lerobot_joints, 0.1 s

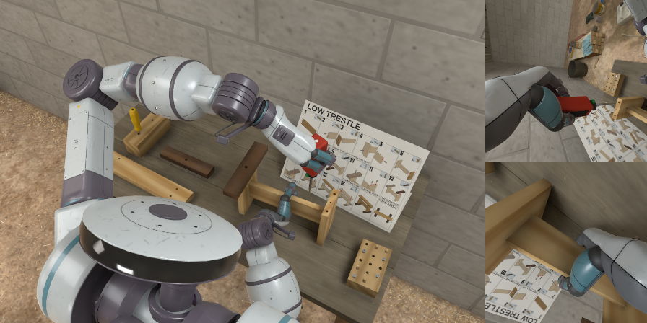R joints 41 10 -42 125 156 78 38, 676 20 98, 98 8 16, 16 2 -99, 25, tips 22 28 150, 30 81 151, 7 67 152. L joints 135 42 -74 127 93 -53 -31, 564 -78 457, 65 -24 -72, 35 94 1, 35, tips 22 -29 153, 32 -85 154, 7 -85 154. Torso joints 407. Base. Camera -73 -300 1222, 53 36 -77, 51 -86 -4
{"right_j1.pos": 40.6, "right_j2.pos": 9.6, "right_j3.pos": -42.1, "right_j4.pos": 125.4, "right_j5.pos": 156.3, "right_j6.pos": 77.6, "right_j7.pos": 37.7, "right_grip.pos": 21, "right_thumb_x.pos": 22.0, "right_thumb_y.pos": 28.5, "right_thumb_z.pos": 149.7, "right_index_x.pos": 30.0, "right_index_y.pos": 81.1, "right_index_z.pos": 151.5, "right_middle_x.pos": 6.6, "right_middle_y.pos": 66.7, "right_middle_z.pos": 151.5, "left_j1.pos": 135.1, "left_j2.pos": 41.7, "left_j3.pos": -74.3, "left_j4.pos": 127.0, "left_j5.pos": 93.0, "left_j6.pos": -52.8, "left_j7.pos": -31.0, "left_grip.pos": 29, "left_thumb_x.pos": 21.9, "left_thumb_y.pos": -29.3, "left_thumb_z.pos": 152.7, "left_index_x.pos": 31.9, "left_index_y.pos": -84.6, "left_index_z.pos": 154.2, "left_middle_x.pos": 6.7, "left_middle_y.pos": -84.6, "left_middle_z.pos": 154.1, "t1.pos": 406.9, "forward.pos": 0.0, "left.pos": 0.0, "turn_left.pos": 0.0}

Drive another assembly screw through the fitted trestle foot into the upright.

{"right_j1.pos": 40.5, "right_j2.pos": 9.7, "right_j3.pos": -42.3, "right_j4.pos": 125.3, "right_j5.pos": 156.2, "right_j6.pos": 77.6, "right_j7.pos": 37.6, "right_grip.pos": 8, "right_thumb_x.pos": 25.6, "right_thumb_y.pos": 71.6, "right_thumb_z.pos": 135.5, "right_index_x.pos": 30.0, "right_index_y.pos": 65.3, "right_index_z.pos": 148.3, "right_middle_x.pos": 6.9, "right_middle_y.pos": 57.5, "right_middle_z.pos": 148.1, "left_j1.pos": 133.0, "left_j2.pos": 37.2, "left_j3.pos": -76.2, "left_j4.pos": 127.3, "left_j5.pos": 88.3, "left_j6.pos": -50.3, "left_j7.pos": -29.2, "left_grip.pos": 17, "left_thumb_x.pos": 27.7, "left_thumb_y.pos": -78.1, "left_thumb_z.pos": 132.0, "left_index_x.pos": 29.5, "left_index_y.pos": -52.0, "left_index_z.pos": 141.9, "left_middle_x.pos": 6.7, "left_middle_y.pos": -66.6, "left_middle_z.pos": 146.4, "t1.pos": 409.6, "forward.pos": 0.0, "left.pos": 0.0, "turn_left.pos": 0.0}
